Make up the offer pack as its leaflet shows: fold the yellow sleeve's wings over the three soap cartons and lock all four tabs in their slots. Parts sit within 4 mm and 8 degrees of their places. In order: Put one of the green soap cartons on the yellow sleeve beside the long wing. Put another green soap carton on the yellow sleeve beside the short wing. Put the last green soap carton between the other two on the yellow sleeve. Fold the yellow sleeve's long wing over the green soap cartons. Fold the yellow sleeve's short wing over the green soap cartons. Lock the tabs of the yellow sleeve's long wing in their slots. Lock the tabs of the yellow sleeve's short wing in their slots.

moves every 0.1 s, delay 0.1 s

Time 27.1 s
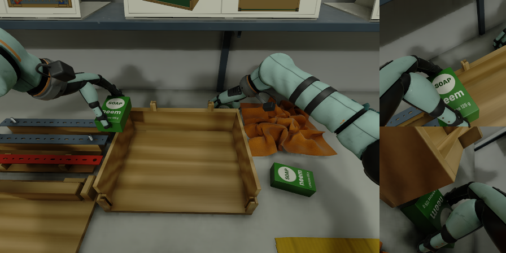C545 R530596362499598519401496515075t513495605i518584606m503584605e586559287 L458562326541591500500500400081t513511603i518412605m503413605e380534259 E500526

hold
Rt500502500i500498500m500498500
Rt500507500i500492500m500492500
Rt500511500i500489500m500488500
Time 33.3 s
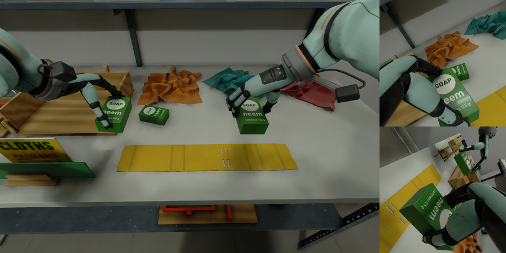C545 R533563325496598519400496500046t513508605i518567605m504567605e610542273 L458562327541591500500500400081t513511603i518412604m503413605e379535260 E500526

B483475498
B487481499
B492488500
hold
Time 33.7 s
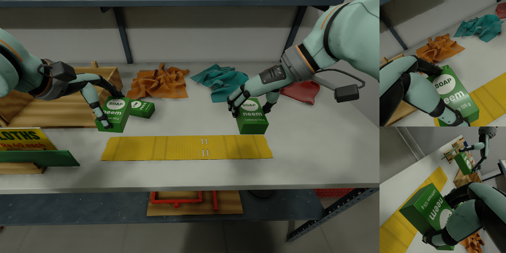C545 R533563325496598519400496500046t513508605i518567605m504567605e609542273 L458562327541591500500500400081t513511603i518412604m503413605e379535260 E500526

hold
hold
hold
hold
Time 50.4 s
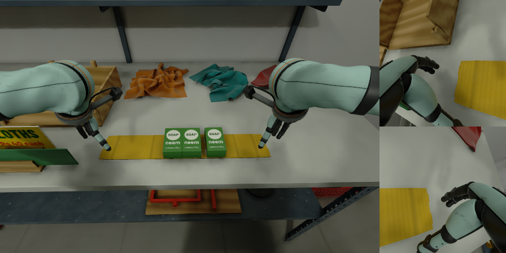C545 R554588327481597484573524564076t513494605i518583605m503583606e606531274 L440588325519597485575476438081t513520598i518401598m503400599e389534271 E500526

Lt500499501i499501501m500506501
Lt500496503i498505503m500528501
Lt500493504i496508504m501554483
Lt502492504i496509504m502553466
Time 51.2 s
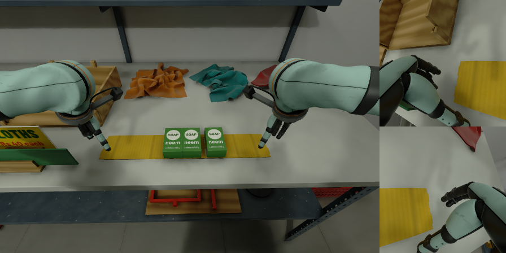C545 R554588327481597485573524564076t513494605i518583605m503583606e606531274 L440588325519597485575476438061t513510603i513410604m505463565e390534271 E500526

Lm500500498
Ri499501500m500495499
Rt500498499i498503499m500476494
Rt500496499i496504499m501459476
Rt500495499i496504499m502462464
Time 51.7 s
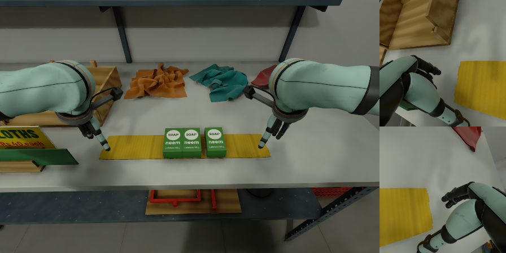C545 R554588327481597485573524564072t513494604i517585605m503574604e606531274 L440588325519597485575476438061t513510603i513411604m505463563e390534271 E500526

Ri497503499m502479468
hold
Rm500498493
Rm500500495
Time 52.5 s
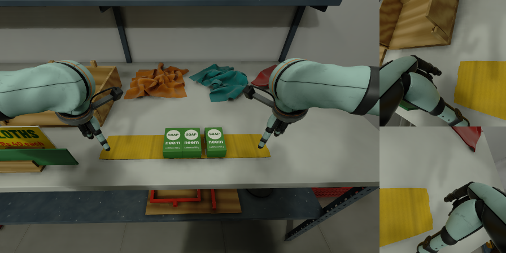C545 R554588327481597485573524564052t513496604i513585605m505537562e606531274 L440589325519597485575476439057t513509604i513414605m505463563e390534271 E500526

R501503499t500509489i500489488 L501503499i500511487
R500504499t500507500i500491498m500500499 L500504499i500503494
R500504499t500499499i500501499m501500500 L500505499t497503492i500503495
R500505499t500501497i500500498m500500501 L500505499t499504489
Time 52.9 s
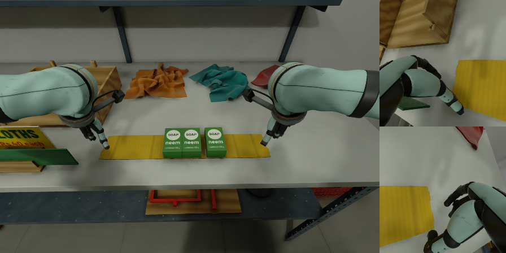C545 R555591326481597483573525563031t513509594i513570596m505537562e606532274 L440591325519597485575476439032t514491606i513429594m505463563e390535272 E500526

R500505499t500511496i501489495m500500499 L500505499t499502490
R500506499t501522495i503477492m500500497 L500505499t499498493i500501499
R500506499t500497498i500502497m500500501 L500506499t500498499i500502499
R500506499t500490499m500500502 L500506499t500492500i501509498m500500498
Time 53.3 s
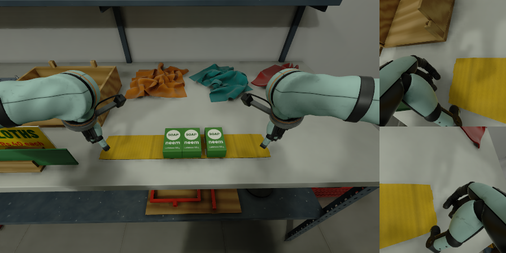C545 R554594326481597483573525563015t513519592i514558592m505537561e606533275 L440594325519597485575476439033t513493594i513431592m505463563e390536272 E500526

R500506499m500500502 L500506498t500499498i500499500m500501500
R500507499i499505500 L500507498m500500501
R500507499 L500507499i499495501m500500501
R500507498 L500507499
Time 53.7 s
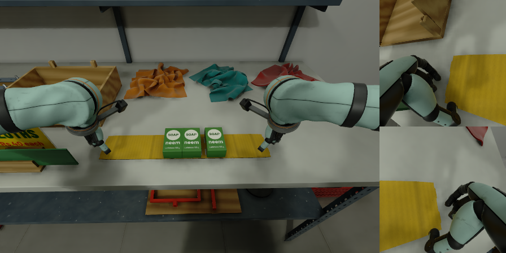C545 R555597327481597484573525563030t513510591i513569591m505536563e606535275 L440597325519597485575476439029t513490592i513432591m505464562e390538273 E500526

R500506499 L500506499
R500504499 L500504499
R500502499 L500502499
hold
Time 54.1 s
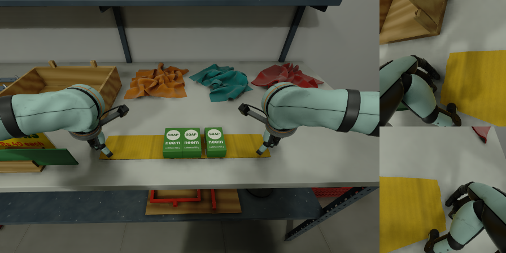C545 R555600326481597484573525563030t513510591i513569591m505536563e606537276 L440600325519597485575476439031t513491591i513431591m505463563e390539273 E500526

hold
R498500499i500501501 L503500499
R495500499 L506499499
R494500499 L506499500
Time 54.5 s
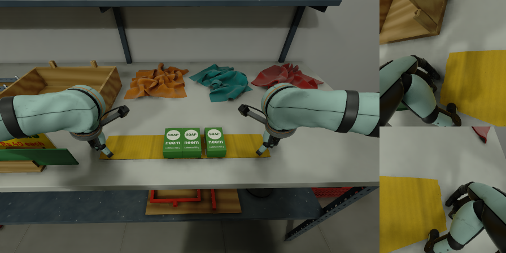C545 R554601327482597484573524563030t513510591i513569591m505536563e605537276 L441601325519597485575476439031t513491591i513431591m505463563e390540273 E500526

R494500499 L505499500
R495500498 L505499499
R496500498i500501502 L504499499
R497499499 L503498499
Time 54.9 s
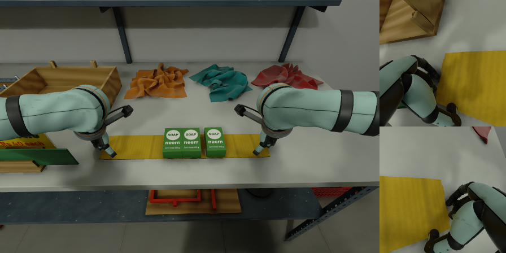C545 R552600327482597484574524563031t513510591i513570591m505536563e604537277 L443600325519597485576476439032t513491591i513430591m505463563e391540275 E500526

R498498499 L503497500
R498497500i500498501 L502496500i501503500
R498495500i501497501 L501494499i501504500
R499495499500500500500 L501494499i501505500
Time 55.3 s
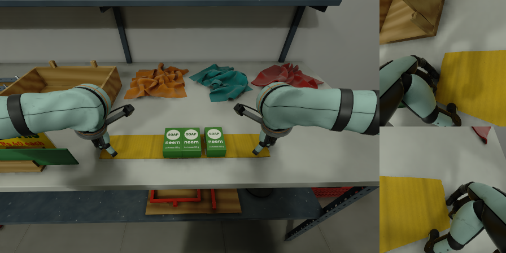C545 R552600327482597484574524563032t513510591i512572592m505536563e604536277 L443600325519597485576476439033t513491591i512428592m505463563e392539275 E500526

Ri501495500 Li501505499
Ri501495499 Li501505499
Li501506499
Ri501494498
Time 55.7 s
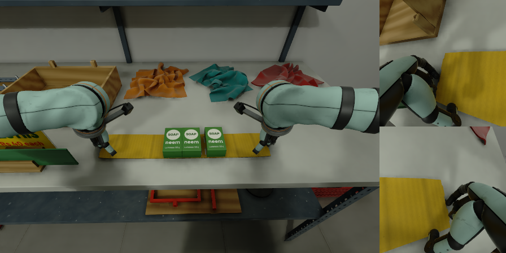C545 R552599326482597484574524563032t513510591i512572593m505536563e604536277 L443599325519597485576476439032t513491591i512429592m505463563e392539274 E500526

R497496498 L503495498i501506499
R496493498i501494498 L504493499i501507499
R495493499 L506493499
R494494499i502492499 L507494499
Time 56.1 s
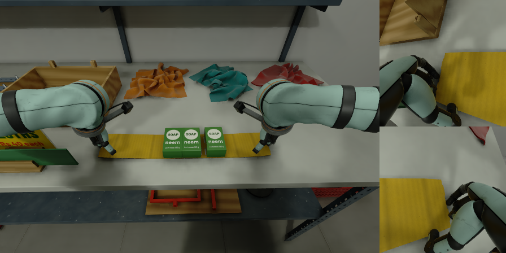C545 R552598326482597484574524563032t513509591i512572592m505536563e603535277 L443598325519597485576476439032t513491591i512428592m505463563e392538274 E500526

Ri502491499 L506496499i502509499
R496498499 Li502509499
Ri502490499 Li502509499
hold
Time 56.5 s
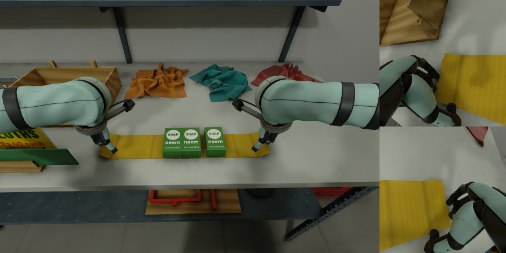C545 R551597327482597484574524563032t513509591i512572591m505536563e603534278 L444596326518597485576476440032t513491591i513429591m505463563e393537275 E500526

Ri502490499 Li502509499
Ri502490499
Ri502490499
Ri502489499
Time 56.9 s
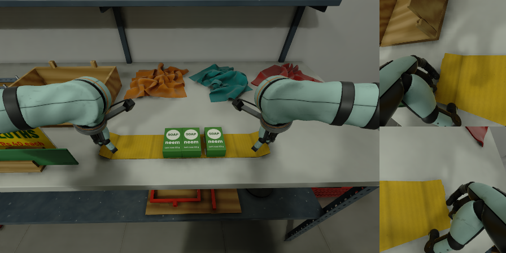C545 R551596327482597484574524562031t513509591i513571591m505536563e602534278 L444596326518597485576476439031t513491591i513430591m505463563e393537275 E500526

hold
R496499498 L503499498i501508500
R495496498 L504496498
R493493498 L507493498
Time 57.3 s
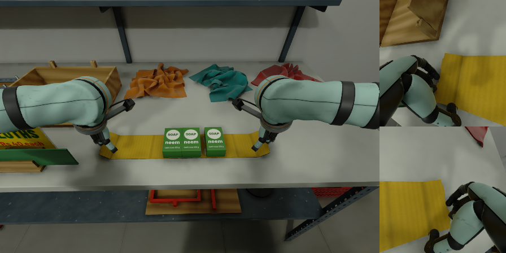C545 R551596327482597484574524563030t513509591i513569591m505536563e602534278 L444596326518597485576476439031t513491591i513431590m505463563e393537275 E500526

R489492498i501492500 L510492498
R487492498i501494500 L513492498i501505500
R486494498i500498501 L515494499
R486497498i500501501 L515496499i500500501
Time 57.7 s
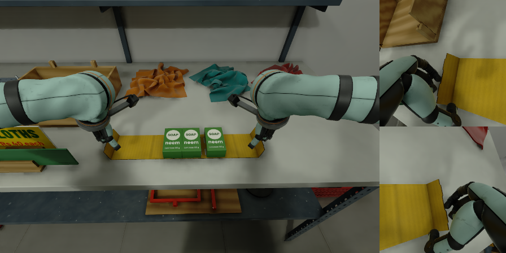C545 R547593326482597484574524563027t513509591i514561590m505536563e600532279 L448593325519597485576476439028t513491591i514437591m505463563e395535277 E500526

R486499498i500503501 L514499499i500498501
R487502498i500504501 L512502499i500497501
R489505499i500504501 L511505499i500497500
R491507499i500504500 L510506499i500497500e507511507
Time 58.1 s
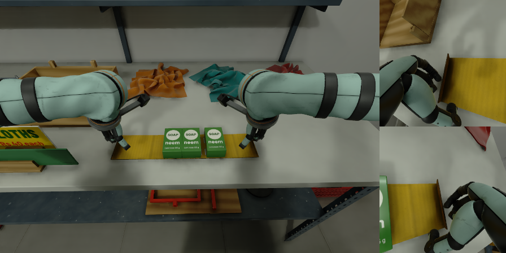C545 R541593326482597484574524563028t513509591i514564591m505536563e596532282 L454593325519597485576476439029t513491591i514435592m505463563e399535280 E500526

R492507499i499503500 L508507500i500497500e506511506
R494508499i499503500 L506509500i499497500
R495508499 L505509499
R497507499500498500500 L503507498500502500500
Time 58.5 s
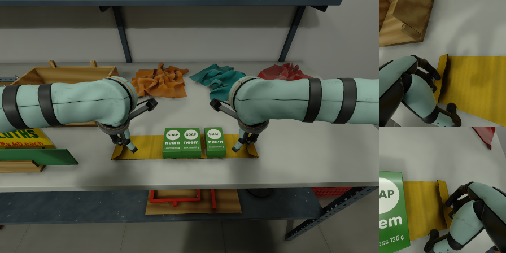C545 R537597326482597484574524563030t513509591i513568591m505536563e593534283 L457597325519597485575476439031t513491591i513432591m505463563e402538282 E500526

R500503498500493500500 L500503498500507500500
R502501497500488501500 L498500497500512500500
R502500497500486501500 L498499497500514500500
R503500496500485500500 L498499497500515500500
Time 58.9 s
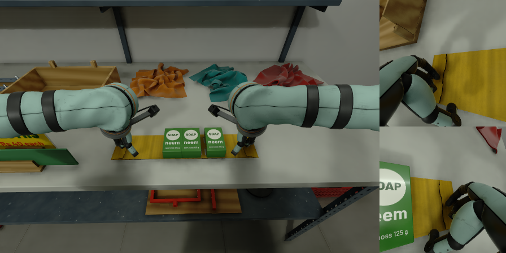C545 R537599326483597482567524570030t513509591i513569591m505536563e594536283 L458599325517597483569476432031t513491591i513431591m505463563e401540282 E500526

R503500497500485500500i500501501 L497499497500514500500
R503500497499485500500 L497499497500514500500
R503500497499486501500 L497499497500514499500
R503500497500486501500 L497499497500514499500
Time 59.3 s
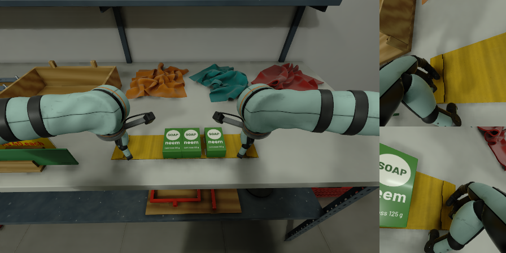C545 R538599325488597479550524583030t513509591i513569591m505536563e599538281 L456599324513597480553476418031t513491591i513430591m505463563e397542279 E500526

R503500497500485500500 L497499498500514500500
R504500497499485500500 L497499498500514500500
R504500497499486500500 L497499498500514500500
R504500497500486500500 L497499498500514500500
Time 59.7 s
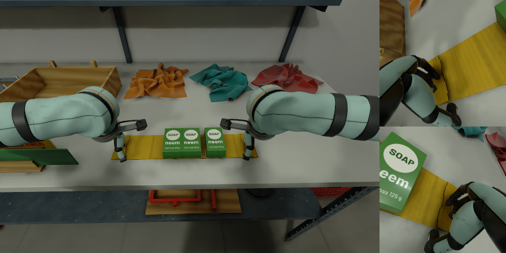C545 R540599324492597478533524591031t513509591i513570591m505536563e603540279 L455599323509597478536476410031t513491591i513431591m505463563e393545276 E500526

R504500498500485500500 L497499498500514500500
R504500498499485500500 L497499498500514500500
R504500498499486500500 L496499499500514500500
R504499499500488501500 L496497499500513500500
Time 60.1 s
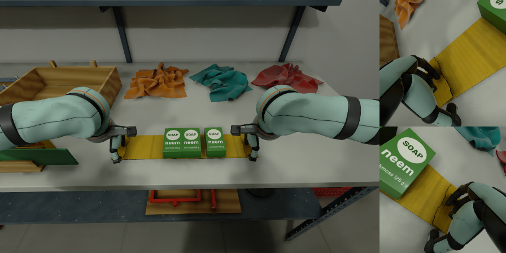C545 R542599324498597476510524597031t513509591i513570591m505536563e606542276 L453599323503597477513476404031t513491591i513430591m505463563e389546273 E500526

R505494499500493501500i500499501 L496493499
R507489499i499500501 L495488499
R511487499 L490487499500500500500
R515490499 L485491498i500501500
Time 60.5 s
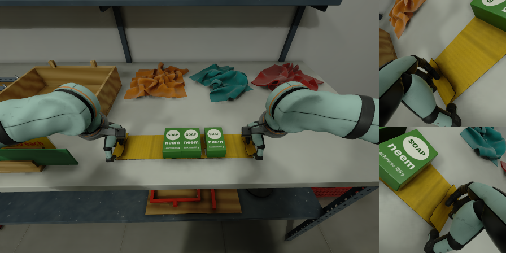C545 R544597324500597476499524597030t513509591i513569592m505536563e609542273 L451596323500597476502476403031t513491591i513431591m505463563e387545271 E500526

R517497499 L482498498
R516504499i500499499 L484503499
R511509499 L490509499
R505511499 L495511499
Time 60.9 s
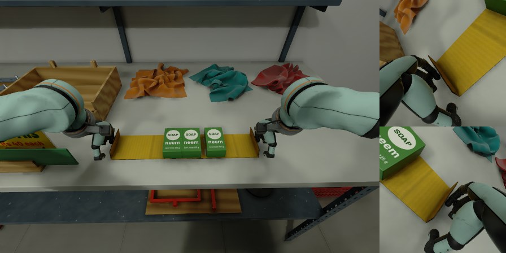C545 R551596324500597476499524597031t513509591i513569592m505536563e613541269 L444596323500597476502476403031t513491591i513431591m505463563e383544266 E500526

R501509499 L499509499
R499506499 L501506499
hold
hold
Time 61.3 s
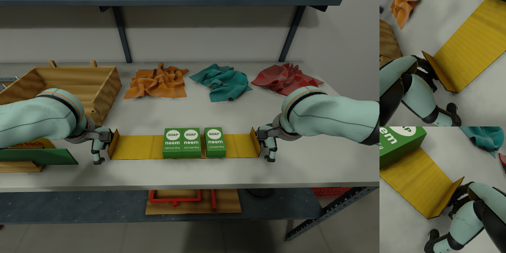C545 R552600324500597476499524597030t513509591i513569591m505536563e614543269 L443600322500597476502476403031t513491591i513431591m505463563e382546266 E500526

R497499499i500501500 L503499499
R494499499 L506499499
R495499499 L506498500
R496498499 L504498500500500499500
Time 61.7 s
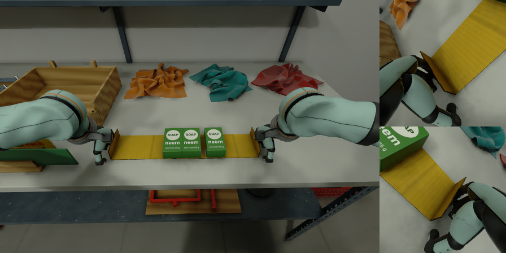C545 R550600324500597476499524597030t513509591i513569591m505536563e613544270 L444600323500597476502476403031t513491591i513431591m505463563e383547267 E500526

R498496499500500504500 L502494499500500495500i500499500
R499494499500500509500 L501489499500500491500
R500490499500500513500 L501481499500501488500
R499488499499499514500 L503475498500501486500
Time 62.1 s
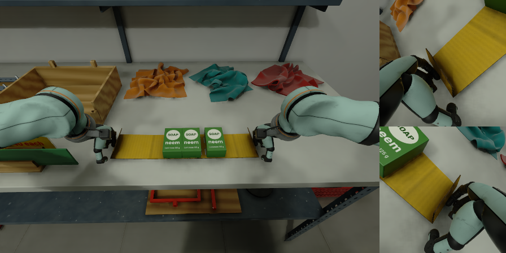C545 R549599324494597476498524597030t513509591i513569591m505536563e614544268 L446598323507597476500476403031t513491591i513431591m505463563e382546265 E500526

R495484499499499515500i500500501 L510469499500500485500
R491481499500500516500 L517466499500500484500
R487482499500500515500 L525467499501500484500
R483486499500499514500 L532471500500501486500
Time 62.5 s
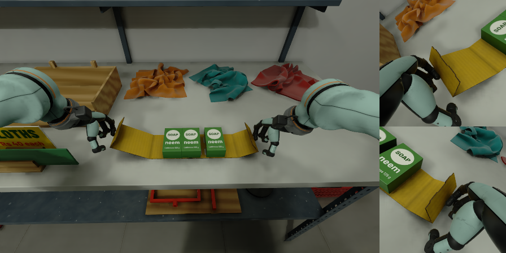C545 R548594324475594475493524597031t513509591i513569591m505536563e619544264 L449587323525594476496477403031t513491591i513431591m505463563e379543261 E500526

R479490498500499511500 L541478500500501489500i500500501
R478496498499500508500 L545487500500500492500
R484505498499500505500 L533506499
R492514498 L518525499
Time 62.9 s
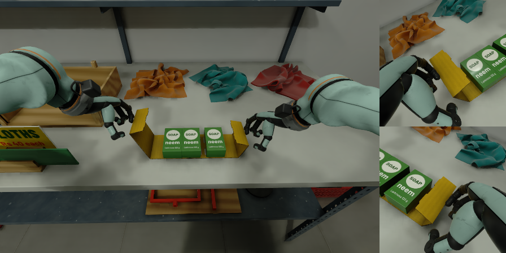C545 R539587324457587476489521597030t513509591i513568591m505536563e618545264 L466575324543587478492479403031t513491591i513432590m505463563e384543268 E500526

R496523498498499498500i499502502 L507544498498501501500
R498530498497499495500 L502548501498501503500
R498525499498500493500 L500541501499500506500
R499514498500500492500 L501530498500500508500
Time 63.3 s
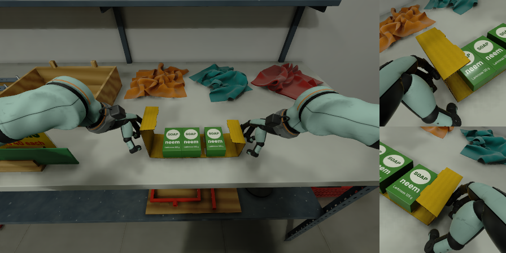C545 R537595324459588476489522597031t513509591i513570592m505536563e617548266 L471590323542588476491478403031t513491591i513431591m505463563e387551271 E500526

R498507496500499493500 L502517496500500507500
R497503497 L504506498
R496501499500500499500 L504501500
R496500500 L504500499
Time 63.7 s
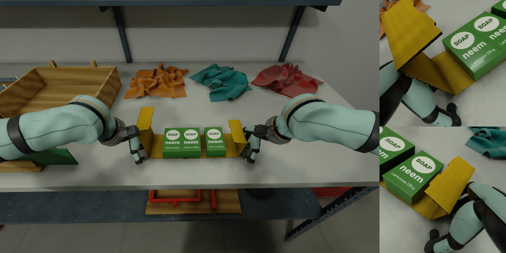C545 R536600324466591475490523597031t513509591i513570592m505536563e615550268 L472600323534591476493477403031t513491591i513431592m505463563e389554273 E500526

R497497499 L503497499
R497494499501499502500 L503493499501501499500
R496490500505495504500 L504490499506505497500
R496489500510490505500 L505489500511510495500
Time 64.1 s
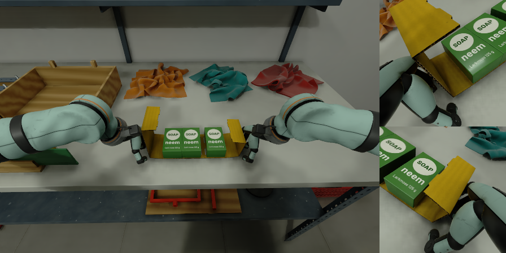C545 R536599324466591476490522597030t513509591i513569592m505536563e615549268 L472599323535591477493478403031t513491591i513431591m505463563e390554273 E500526

R494490500513488506500 L507491501513512494500i500499500
R493492502514488506500i500501500 L507492502513512494500
R494494502514488506500 L506493502514512495500
R495495502513489505500 L505494502514512496500
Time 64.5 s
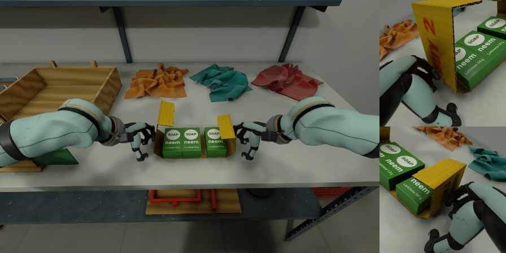C545 R533595325462591486474504597030t513509591i513569592m505536563e617552265 L475595324539591487477496403031t513491591i513432591m505463563e387557270 E500526

R497496502513489505500i500500499 L504496502514512495500i500498501
R498497502514489506500 L502497502514511494500
R498498503513489506500 L501498503513511495500
R498498503513489505500 L502498503513511496500
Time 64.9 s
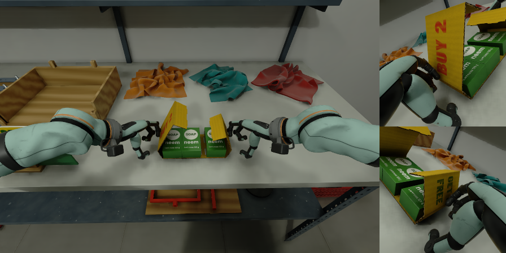C545 R531594326456590498459482589030t513509591i513569591m505536563e620555262 L476594326544590499461519410031t513491591i513430592m505463563e384561266 E500526

R497498503513489505500 L503499503513511496500
R496499503512489505500 L503499503512511495500
R495499503512489506500 L504498504512511494500
R494498504512489507500i500501501 L506498504512512493500i500500499
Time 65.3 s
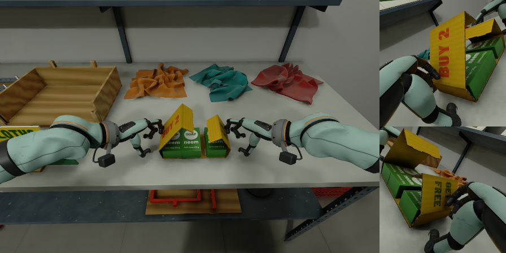C545 R530594329449586506447463576030t513509591i513569591m505536563e620559260 L478593328551586508449538423031t513491591i513430592m505463563e383564264 E500526

R491497504512488508500 L508498504512512493500
R490497504511489508500 L509497505512510493500
R491496502507493507500 L509496502508506493500
R492496499503498506500 L508495500503502494500
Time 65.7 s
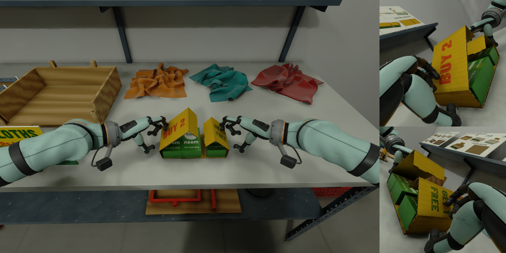C545 R526592331438578511441444558031t513509591i513569591m505536563e617573260 L481592331561578513442556441031t513491591i513430591m505463563e384569265 E500526

R493496498501500504500 L507495498501500496500i500501501
R495497498500500503500 L505497498500500497500
R497498499
L501499499t500499500
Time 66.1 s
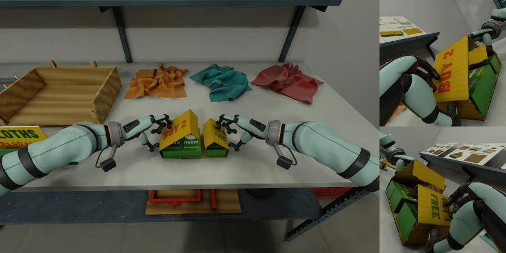C545 R524591331433573512443439556031t513509591i513570592m505536563e615578260 L484591331567573514445561443031t513491591i513431591m505463563e386574265 E500526

hold
Ri500499500
hold
hold
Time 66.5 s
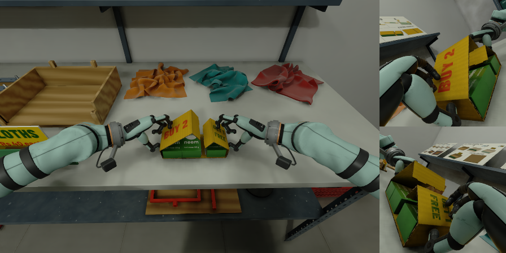C545 R523591331432573512444439556031t513509591i513570592m505536563e615578260 L484591331567573514445561443030t513490591i513431592m505463563e387574265 E500526

L501498499t499500500
L502498499
Lt499500499
hold
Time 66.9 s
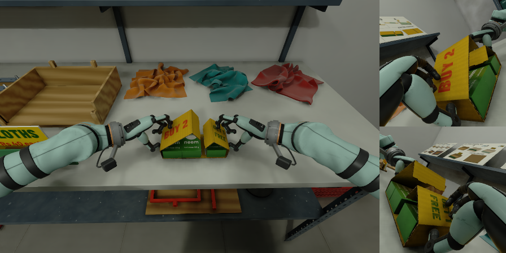C545 R523591331433573512444439556030t513509591i513569592m505536563e615578260 L485591331567573514445561443030t512490591i513431592m505463563e387574265 E500526

Lt501500499
Lt501500500i500499500
R498499499500500496500 L502499498500500504500
R496500498500500488500i500500499 L505500498500499512500e501464515
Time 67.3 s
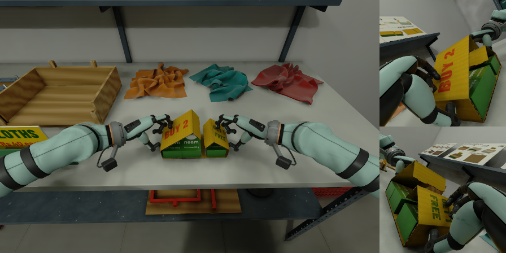C545 R523591331433573512443439556030t513509591i513569592m505536563e615578260 L485591331567573514445561443030t512490591i513431592m505463563e387574265 E500526

R496500498500501485500 L505500498499498515500e503457517
R497499499500502486500 L502499497498497513500e504473512
R498499498499503488500e498472512 L502500497498496511500
R499500498499504490500i500500501 L502500498499496510500i500501500
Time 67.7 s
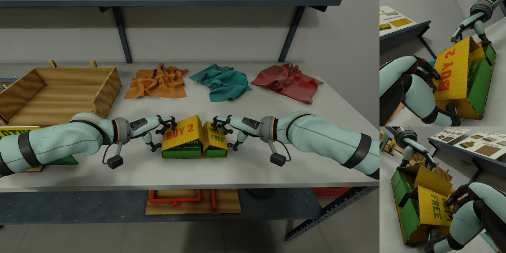C545 R522592331449585512433452557030t513509591i513569591m505536563e616565265 L486592330551585514436548440031t513490591i513430592m505463563e387560270 E500526

R498499498499503491500 L501499499499497509500
R498499498499503492500 L502500498499497508500
R499499498500502494500 L501499498499497506500
R500499499
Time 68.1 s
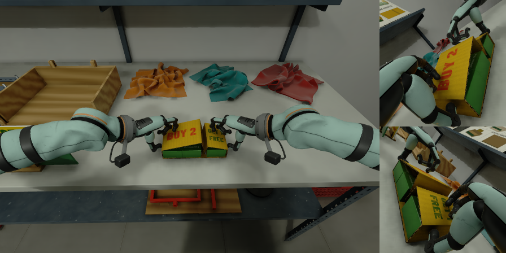C545 R522593331461591513431461561031t513509591i513569591m505536563e615558267 L486593330539591516434539436030t512490591i513431592m505463563e389559272 E500526

R500499499
hold
Li500500499
hold
